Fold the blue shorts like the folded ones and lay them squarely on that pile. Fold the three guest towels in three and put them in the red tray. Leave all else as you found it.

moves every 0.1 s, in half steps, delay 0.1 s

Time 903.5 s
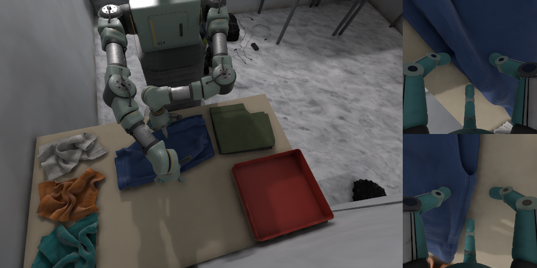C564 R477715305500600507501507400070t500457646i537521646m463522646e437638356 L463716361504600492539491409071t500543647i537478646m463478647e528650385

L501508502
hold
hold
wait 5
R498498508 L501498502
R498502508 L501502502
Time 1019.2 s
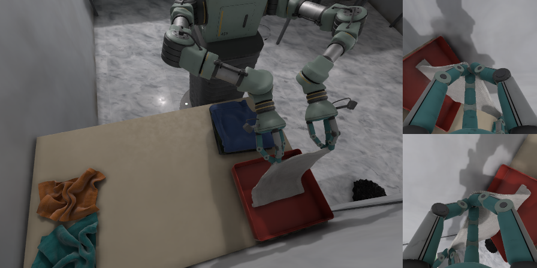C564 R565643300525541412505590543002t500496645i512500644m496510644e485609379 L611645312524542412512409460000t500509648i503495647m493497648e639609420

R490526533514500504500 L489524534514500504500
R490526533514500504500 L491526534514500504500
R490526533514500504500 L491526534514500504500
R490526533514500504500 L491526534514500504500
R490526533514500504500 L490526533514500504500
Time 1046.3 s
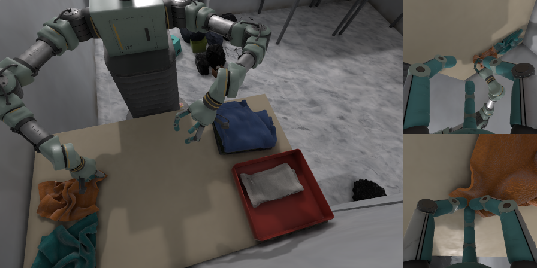C564 R396715304500600500404500527015t500482644i512507642m488506642e350628351 L493659329449581471527483405050t500533647i529483647m472484646e556621408

R503498505500514500500t500495501
hold
hold
R500500513
R499504523498498501500t500499500
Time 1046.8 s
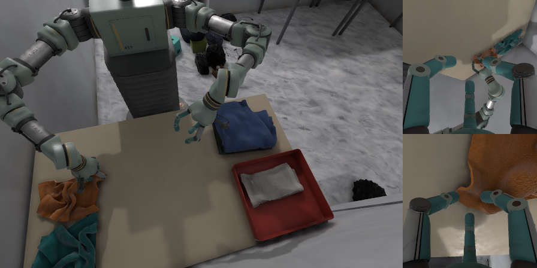C564 R396715305501600500407500536041t500472647i525514646m475514646e350628351 L493659329449581471527483405050t500533647i529483647m472484646e555621408

R499514523
R499520514
R499518507
hold
hold
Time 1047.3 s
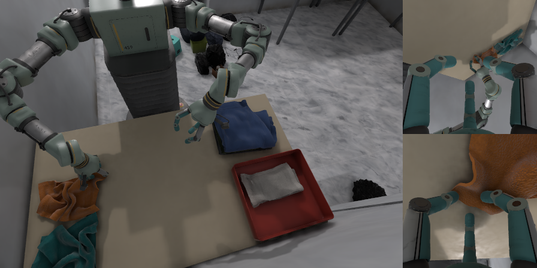C564 R396718308500600500406500535042t500471647i525514646m475514646e348629351 L493659329449581471527483405050t500533647i529483647m472484646e556621408

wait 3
R499500503
R499502503
R501504502
R501506502
R501506502
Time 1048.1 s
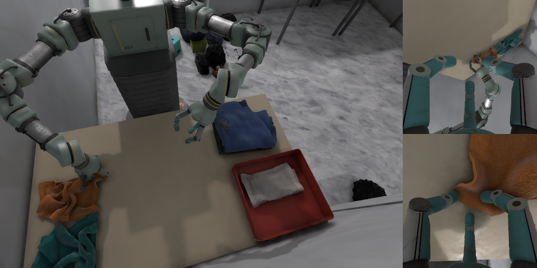C564 R396719308500600500406500535042t500471647i525514646m475514646e348630351 L493659329449581471527483405050t500533647i529483647m472484646e555621408

R499508503
hold
hold
hold
Ri501500501
hold
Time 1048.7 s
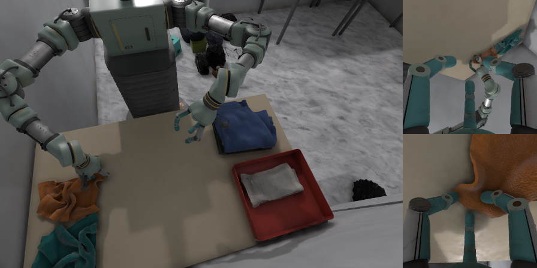C564 R397720308500600499406500535041t500472646i525515646m475514646e349631351 L493659329448581471527483405050t500533647i529483647m472484646e555621408

hold
R497504504t500504500i497498501m504498500
hold
Rt500504500m504498500
Rt500504500i496498500m504498500
Rt500504500i496498500m504498500
Rt500504500i497498500m504498500
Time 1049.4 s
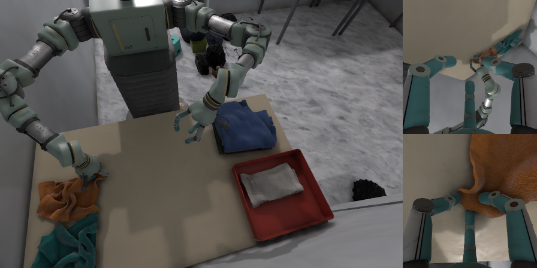C564 R396720307500600499406500535031t500477646i521512646m480512647e349630351 L493659329448581471527483405050t500533647i529483647m472484646e555621408

Rt500504500i497498500m504498500
Rt500504501i497498501m504498500
Rt500504501m504498500
R500506504t500504501i497498501m504497500
R498506505t500505500i497498500m504497500
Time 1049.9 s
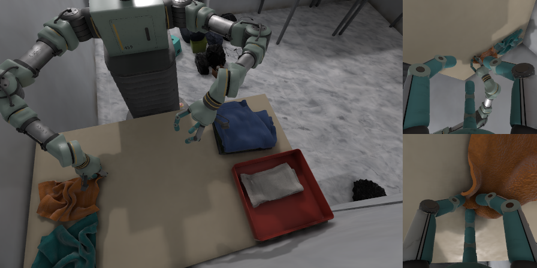C564 R397720307500600499406501535020t500483647i517510646m485509647e349630351 L493659329448581471527483405050t500533647i529483647m472484646e555621408

Rt500505500i496498500m504497500
Rt500505500i497498500m505498500
Rt500505500i497498501m505497500
R497504504t500501500i497497501m506497500
Ri496497500m506496499
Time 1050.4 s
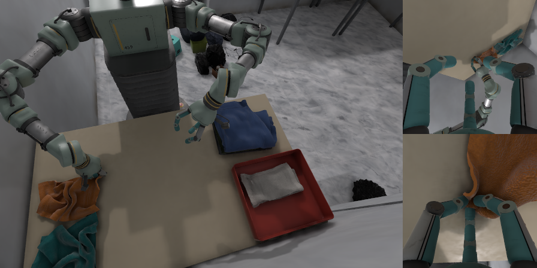C564 R397719307500600499406501535011t500488647i513508647m489507648e349630351 L493659329448581471527483405050t500533647i529483647m472484646e555621408

Rt500500499i495496499m508496498
Ri499499499m509495498
Rt500511495i488492493m516492491
Rt500521488i476486483m527485479
Rt500528482i467482473m534481468
Ri468483474
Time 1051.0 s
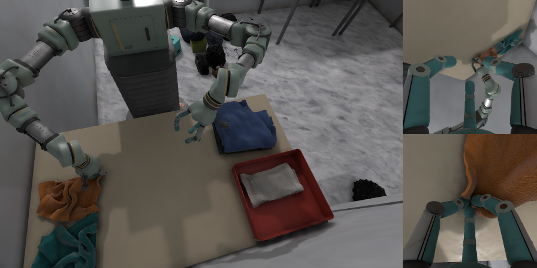C564 R397719308500600499406500535005t500490646i511505646m492504648e349630351 L493659329448581471527483405050t500533647i529483647m472484646e555621408

Rt500520486m531484471
Ri469484475
hold
R497504504
hold
hold
R497506504
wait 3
R497504504
hold
hold
R497506504
hold
hold
R497504504
hold
hold
R497506504
hold
hold
R499496503
R500492504
R500478504
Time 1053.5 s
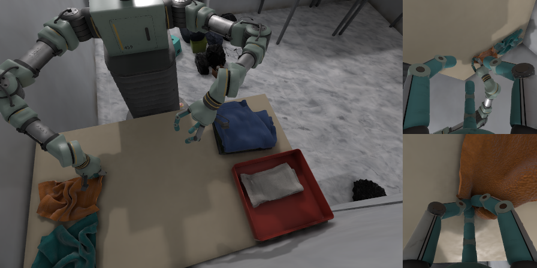C564 R397720308500600499406500535000t500495644i511504646m494502647e349631351 L493659329448581471527483405050t500533647i529483647m472484646e555621408

R501466506
R503454505502500499500
R507450505
R510450506501498502500
R515452508501496502500
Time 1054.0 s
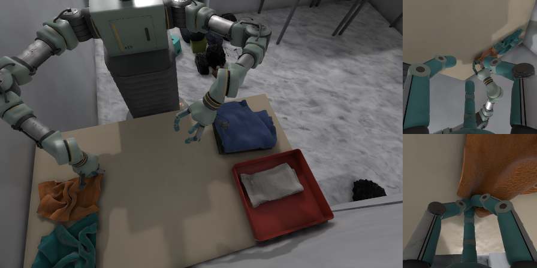C564 R397713308500600500406500535000t500495643i511504646m494502647e348626352 L493659329449581471527483405050t500533647i529483647m472484646e556621408

R519454510500494500500
R522456511
R516466509
R511476508500498500500
R506486506
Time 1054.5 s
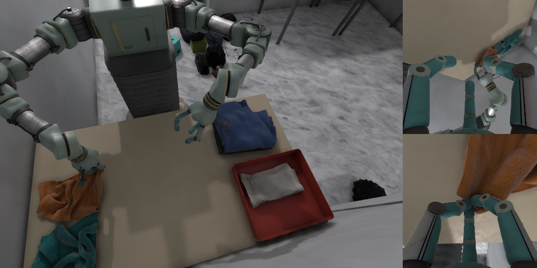C564 R401704310500600500405500532000t500495643i511504646m494502647e349621352 L493659329449581471527483405050t500533647i529483647m472484646e555621408

hold
hold
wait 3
R500500500
hold
hold
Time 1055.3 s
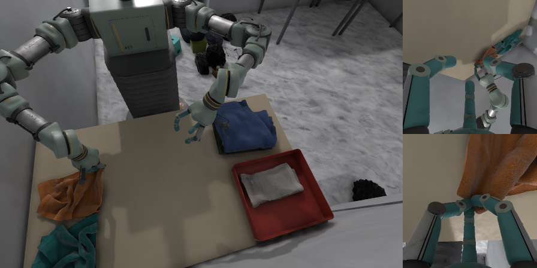C564 R402702310500600500405500531000t500495643i511504646m494502647e350620352 L493659329449581471527483405050t500533647i529483647m472484646e555621408

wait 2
R502490504
R506482506500498500500 L499496503499500503500
R511466508498494501500 L500496504499502507500
R515450510497492499500 L501496506500504512500
R520432512496488500500 L500496509500504513500
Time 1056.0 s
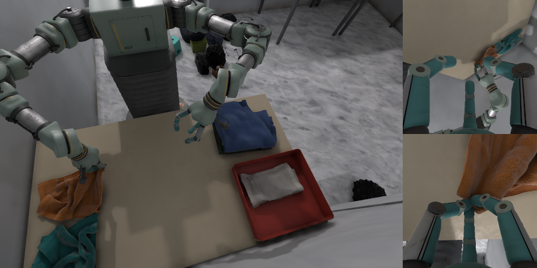C564 R403700310500600500405500530000t500495643i511504646m494502647e350619352 L493659329447580471527483405050t500533647i529483647m472484646e556622408

R524418514496488500500 L500494509500504516500
R529410516496486500500 L498494508501506518500
R529406516497484499500 L499494507502506520500
R532406517496484497500 L499496507502506520500
R530406518495484498500 L498494508500506521500
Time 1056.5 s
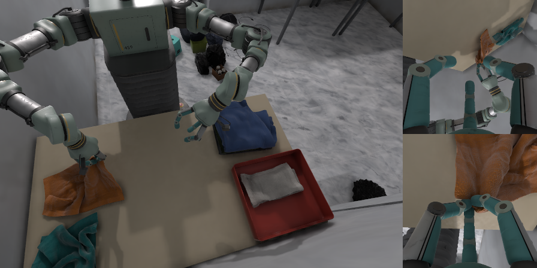C564 R408683313500600497402501521000t500495643i511504646m494502647e351609354 L493658330437573474525487404050t500533647i529483647m472484646e558626410

R531406519496484500500 L499494510500506521500
R533406519496484500500 L499494510500506521500
R533406519496480500500 L499496510502506520500
R532408517494476501500 L498494508499506519500
R533408519494470501500 L498494508499506519500
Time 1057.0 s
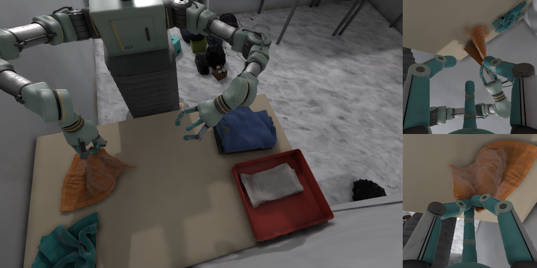C564 R416662316502600494400502508000t500495643i511504646m494502647e355597358 L492657331425562477522491403050t500533647i529483647m472484646e559632411

R533408519494468501500 L498494508499506519500
R536406519492466502500 L498496508502506520500
R535406518492466502500 L498494508502506520500
R536408519492466502500 L498494508502506520500
R534408520492466502500 L498494508500506521500
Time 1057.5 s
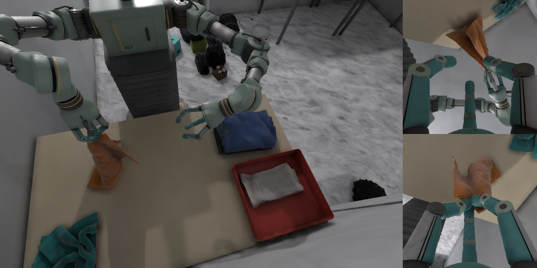C564 R424642319502599488401500483000t500495643i511504646m493502647e361585363 L492656333416550481519495402050t500533647i529483647m472484646e559638412

R534410520492466502500 L497494506500506521500
R536410519492468502500 L496496509500506521500
R536410519493468504500 L496494509499506519500
R536410519495468503500 L498496508501506518500
R538412520495468503500 L497494506501506518500
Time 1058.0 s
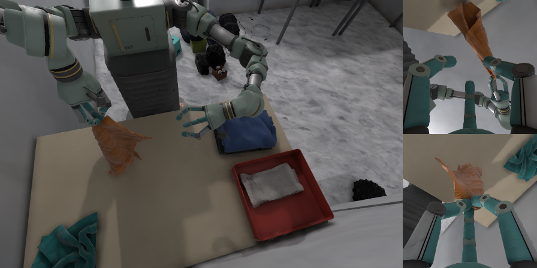C564 R432622323504599484409497458000t500495643i510504646m493502647e369575369 L491655334408536485515497401050t500533647i529483647m472484646e559643412

R536414519495468503500 L497496506501506518500
R532426517493472504500 L497494506501504518500
R526438515495478503500 L495494507499504514500
R517456511496484502500t500519487 L497496506500504509500
R509470509498490501500 L496498505501502506500
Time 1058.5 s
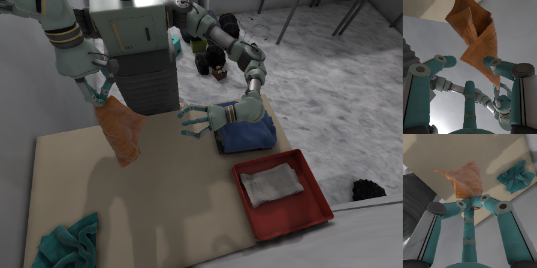C564 R440605326505598481421492439000t500495643i510504646m493502647e380568375 L491654335403524489511499401050t500533647i529483647m472484646e558648411

hold
hold
L496496502
hold
hold
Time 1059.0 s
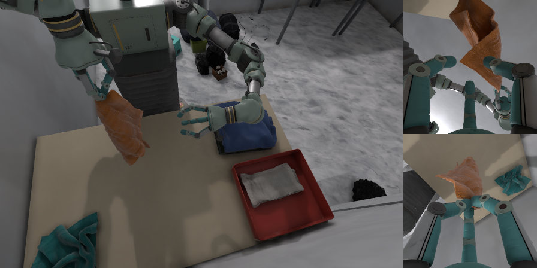C564 R442601327506598480424491436000t500495643i510504646m493502647e383566377 L491654336403521490510500400050t500533647i529483647m472484646e558649411

hold
hold
R495498503
hold
hold
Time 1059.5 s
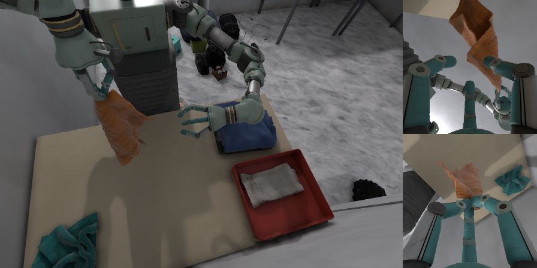C564 R442601327506598480424491436000t500495643i510504646m493502647e383566377 L491654336403521490510500401050t500533647i529483647m472484646e558649411

hold
R496498502
hold
hold
hold
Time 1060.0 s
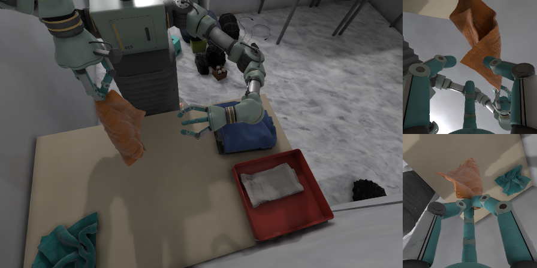C564 R442601327506598480424491436000t500495643i510504646m493502647e383566377 L491654336403521490510500401050t500533647i529483647m472484646e558649411

hold
hold
hold
hold
hold
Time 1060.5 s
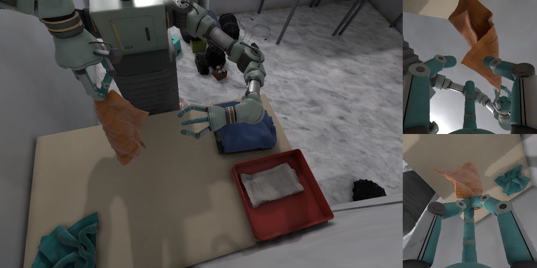C564 R442601327506598480424491436000t500495643i510504646m493502647e383566377 L491654336403521490510500401050t500533647i529483647m472484646e558649411

hold
hold
hold
hold
hold
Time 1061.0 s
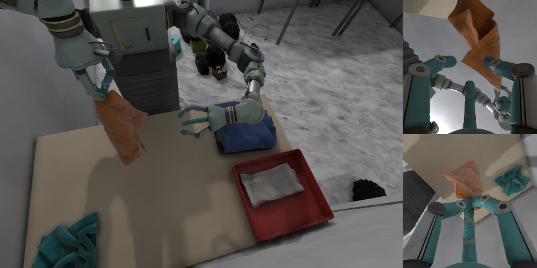C564 R442601327506598480424491436000t500495643i510504646m493502647e383566377 L491654336403521490510500401050t500533647i529483647m472484646e558649411

hold
hold
hold
hold
hold
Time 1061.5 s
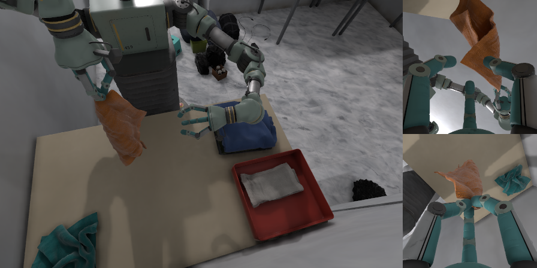C564 R442601327506598480424491436000t500495643i510504646m493502647e383566377 L491654336403521490510500401050t500533647i529483647m472484646e558649411

hold
hold
hold
hold
hold
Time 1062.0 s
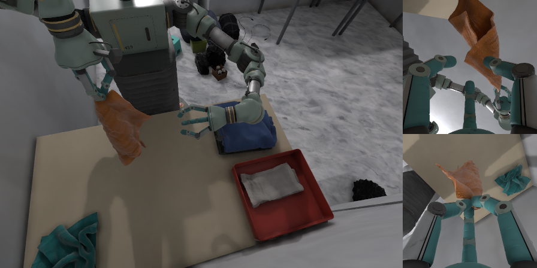C564 R442601327506598480424491436000t500495643i510504646m493502647e383566377 L491654336403521490510500401050t500533647i529483647m472484646e558649411

hold
hold
hold
hold
hold
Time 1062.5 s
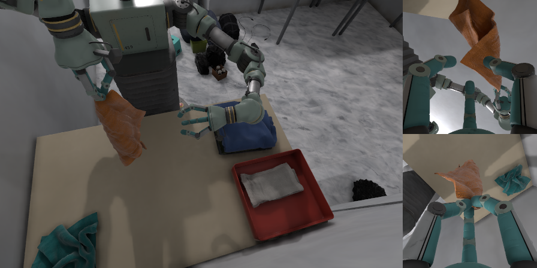C564 R442601327506598480424491436000t500495643i510504646m493502647e383566377 L491654336403521490510500401050t500533647i529483647m472484646e558649411

hold
hold
hold
hold
hold
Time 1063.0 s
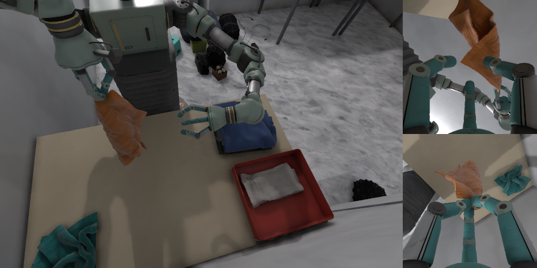C564 R442601327506598480424491436000t500495643i510504646m493502647e383566377 L491654336403521490510500401050t500533647i529483647m472484646e558649411

hold
hold
hold
hold
hold
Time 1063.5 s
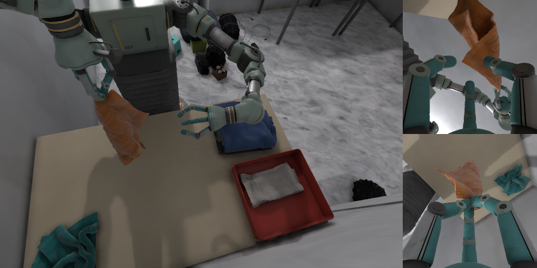C564 R442601327506598480424491436000t500495643i510504646m493502647e383566377 L491654336403521490510500401050t500533647i529483647m472484646e558649411

hold
hold
hold
hold
hold
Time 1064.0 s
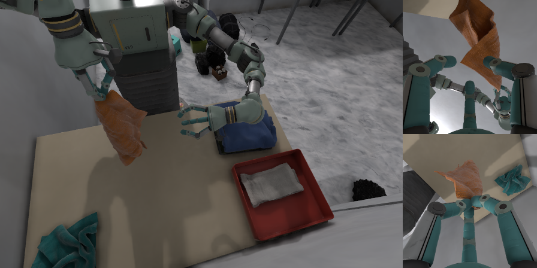C564 R442601327506598480424491436000t500495643i510504646m493502647e383566377 L491654336403521490510500401050t500533647i529483647m472484646e558649411

hold
hold
Le500482496
Le504464498
Le503454494
Le501456493
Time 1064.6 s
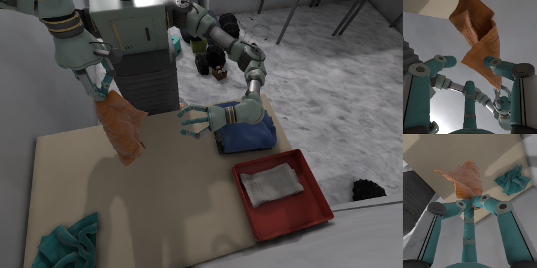C564 R442601327506598480424491436000t500495643i510504646m493502647e383566377 L491654336403521490510500401050t500533647i529483647m472484646e559646411

Le500454496
Le498454492
Re507504496 Le495456491
Le493456490
Le491458487
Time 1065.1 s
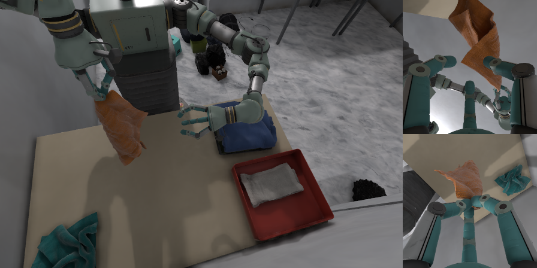C564 R442601327506598480424491436000t500495643i510504646m493502647e383567377 L491654336403521490510500401050t500533647i529483647m472484646e559636411

Le488454486
Lt500503500i502499499m497499500e488460491
L494496506499498498500
L492494511499496498500t500502500i502499500m498499500
L489492517500492500500
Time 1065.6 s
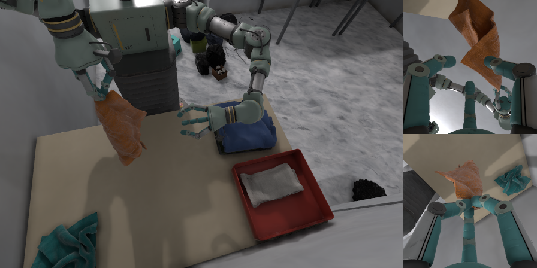C564 R442601327506598480424491436000t500495643i510504646m493502647e383566377 L491654336403521490510500401053t500535647i530483646m470483646e558627411

L487492526500486500500
L479490532499480498500
L474488537499476498500
L468488538501474497500
L465488535502474499500
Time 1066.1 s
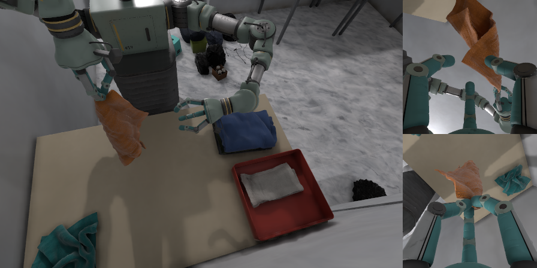C564 R442601327506598480424491436000t500495643i510504646m493502647e383566377 L488653341405522479522500402055t500536647i531482647m469483646e564625420

L463488532501474497500
L462490530501474497500
L461490528499474498500
L458490527499474498500
L456490524499472498500
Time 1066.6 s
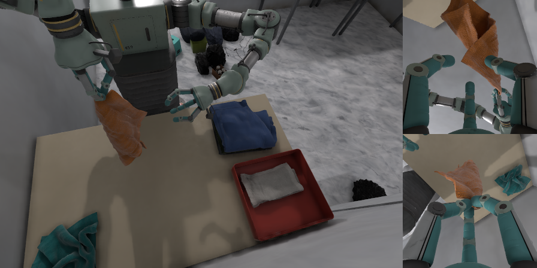C564 R442601327506598480424491436000t500495643i510504646m493502647e383567377 L480651347411523460541500409055t500536647i531482647m469483646e568622430

L455490522501472497500
L451492520501472497500
L449492519500474500500
L444492514500474500500
L442492511500474500500e479500452
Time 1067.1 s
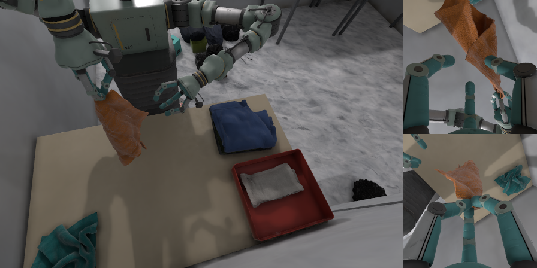C564 R442601327506598480424491436000t500495643i510504646m493502647e383567377 L471649351422524443559500419055t500536647i531482647m469483646e568618430

L445494503499478498500e474498444
L449498494499482498500
L455500479
L459502467
L470502462
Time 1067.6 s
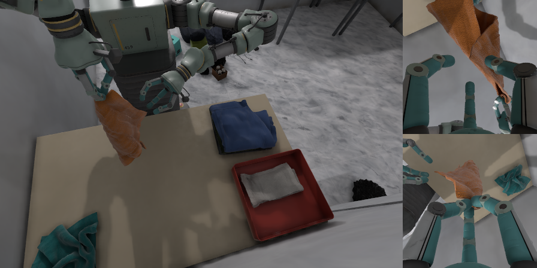C564 R442601327506598480424491436000t500495643i510504646m493502647e383566377 L460649351432524431571500429055t500536647i531482647m469483646e562617419

L478502464
L486502474
L489502483
hold
L496498497
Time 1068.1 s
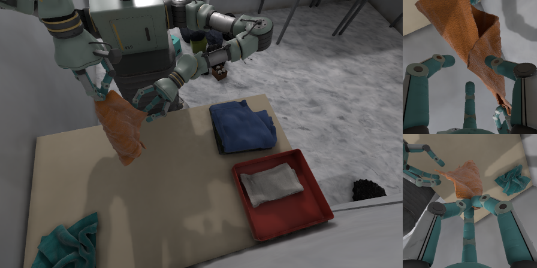C564 R442601327506598480424491436000t500495643i510504646m493502647e383566377 L455650343432524431571500430055t500536647i531482647m469483646e557618411

hold
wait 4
Lt500499500i499501500
Lt500495500i495503500m504502500
hold
Lt500495500i495503500m504502500
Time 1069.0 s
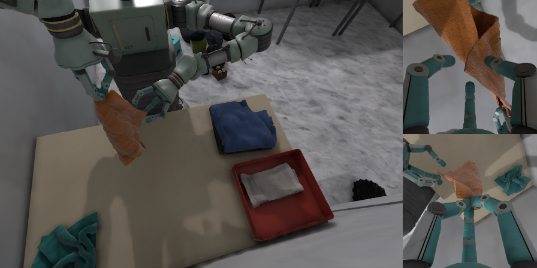C564 R442601327506598480424491436000t500495643i510504646m493502647e383566377 L455650343432524431571499430053t500534647i530483647m470483646e557618411

Lt500495500i495503500m504502500
Lt500495500i495503500m504502500
Lt500495500i495503500m504502500
Lt500495500i495503500m504502500
Lt500495500i495503500m504502500
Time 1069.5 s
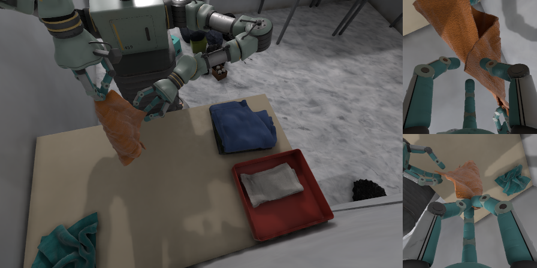C564 R442601327506598480424491436000t500495643i510504646m493502647e383566377 L455650343432524431571499430037t500526646i522487647m476486646e557618411

Lt500495500i495503500m504502500
Lt500495500i495503500m504502500
Lt500495500i495503500m504503500
Lt500495500i495503500m504503500
Lt500495500i495503500m504503500
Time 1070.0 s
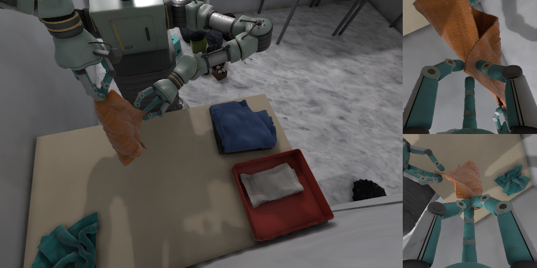C564 R442601327506598480424491436000t500495643i510504646m493502647e383566377 L455650343432524431571499430023t500519647i516491647m481489646e557618411

Lt500495500i495503500m504502500
Lt500495500i495503499m504502500
Lt500495500i495503499m504502500
Lt500495500i495503500m504502500
Lt500495500i495503500m504503500
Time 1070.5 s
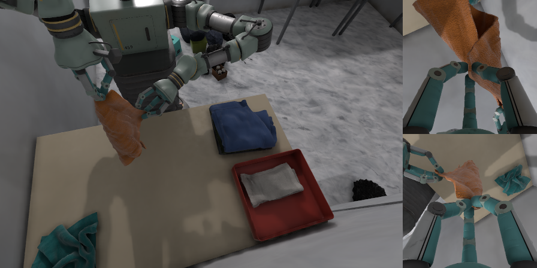C564 R442601327506598480424491436000t500495643i510504646m493502647e383566377 L455650343432524431571499430009t500511647i509495647m487492647e557618411

Lt500494500m505503500
Lt500493499i493505499m505503500
Lt500497498i497503498m505503499
Lm506504499
Lm507504499
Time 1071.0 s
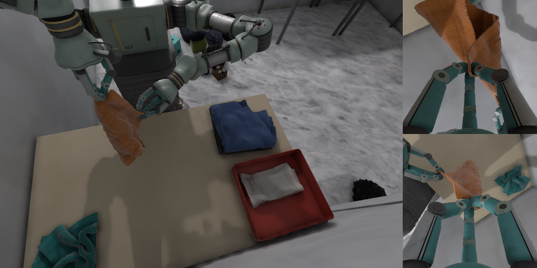C564 R442601327506598480424491436000t500495643i510504646m493502647e383566377 L455650343432524431571499430005t500510649i508494650m490494648e557618411

Lm507504499
Lt500489495i488508493m510506493
Lt500479489i475514483m522513483
Lt500471481i466520470m531519470
Lt500471480i465521468m532520469
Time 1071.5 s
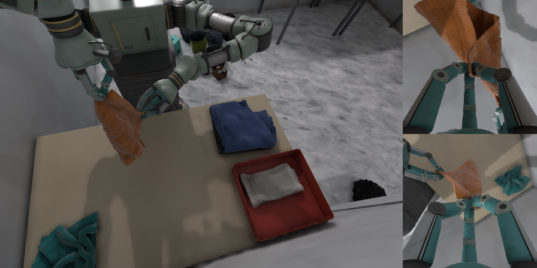C564 R442601327506598480424491436000t500495643i510504646m493502647e383566377 L455650343432524431571499430003t500510648i507495648m493495648e557618411

hold
Lt500472481
hold
hold
hold
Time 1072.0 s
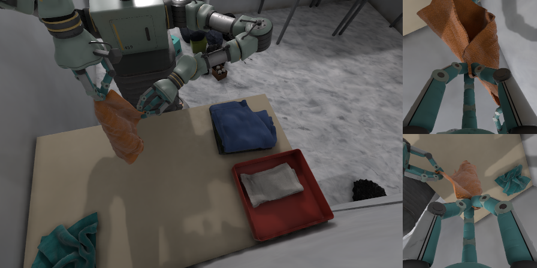C564 R442601327506598480424491436000t500495643i510504646m493502647e383566377 L455650343432524431571499430002t500509647i507495648m493495648e557618411

hold
hold
hold
hold
hold
